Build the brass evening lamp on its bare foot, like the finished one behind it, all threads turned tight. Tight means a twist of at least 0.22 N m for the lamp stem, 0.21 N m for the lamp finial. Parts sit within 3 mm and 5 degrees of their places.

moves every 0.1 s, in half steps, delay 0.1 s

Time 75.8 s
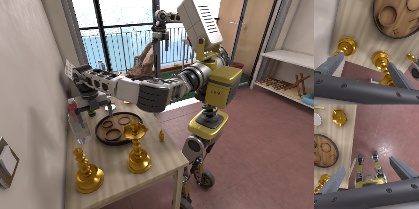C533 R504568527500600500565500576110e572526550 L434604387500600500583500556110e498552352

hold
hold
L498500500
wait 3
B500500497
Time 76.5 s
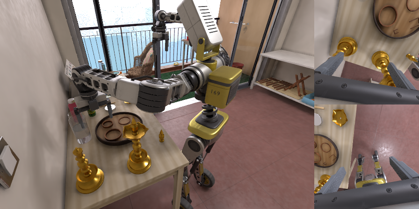C533 R504568527500600500565500576110e572526550 L434604387500600500583500555110e497553352

B501500487
B503500473
L498500502 B504500459
L497500504 B505500447
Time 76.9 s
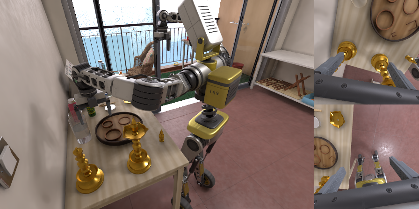C533 R508567530500600500569500572110e575526550 L430604395500600500586500551110e493552355

R502500502 B506500438
B507499431
L500500502 B507499426
B507499424
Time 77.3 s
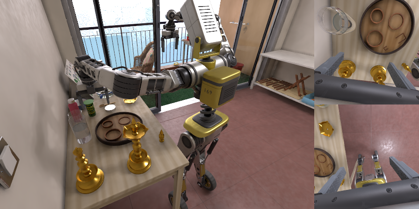C533 R525568545500600500583500556110e596526549 L419604430500600500595500531110e471553379

B507500426
R500500498 B506500431
B506500439
B505500449
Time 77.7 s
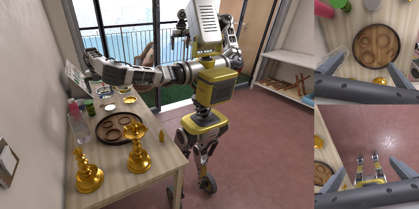C533 R543568554500600500593500537110e614526544 L416604464500600500599500511110e456553403

B504500460
L500502498 B502500473
L501500496 B501500487
R498500500 L499500496
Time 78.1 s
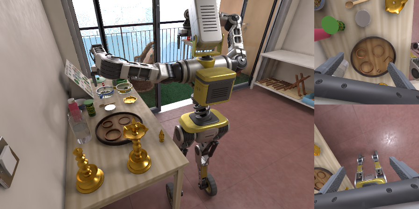C533 R552568557500600500596500529110e621526540 L417604478500600500600500502110e451553414

R496500499
R498500500
hold
hold
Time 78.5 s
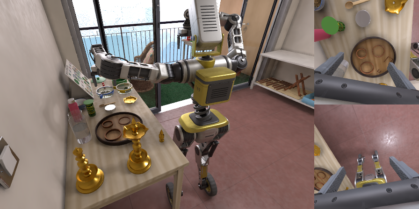C533 R551568557500600500596500529110e620526540 L417604477500600500600500502110e451553414

R500500500 L510502519500490500500
L520506539500480500500
L531512559500470500500
L538520573500462500500
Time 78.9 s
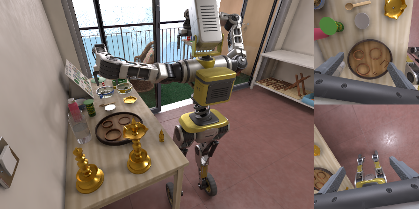C533 R551568557500600500596500529110e620526540 L420605483500600500599500512110e450553416

L546530583500458500500
L547540587500458500500
L547548587500458500500
L546552585500458500500
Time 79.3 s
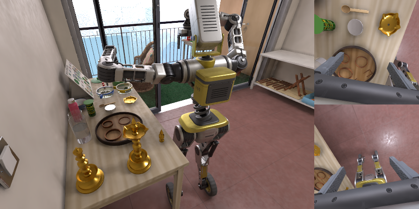C533 R551568557500600500596500529110e620526540 L431613503500600500590500544110e439568432

L542558580500458500500
L541566578500458500500e495606585
L540572574500458500500e503568574
L537576569502458500500e508554561
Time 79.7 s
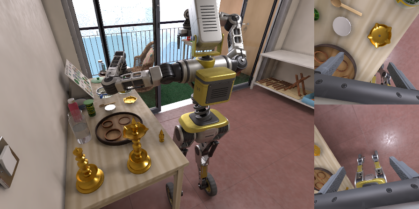C533 R551568557500600500596500529110e620526540 L440627519500600499571500570110e437591450

L532584560502458500500
L527590548500458500500
L519584535500458500500
L512572523502458500500
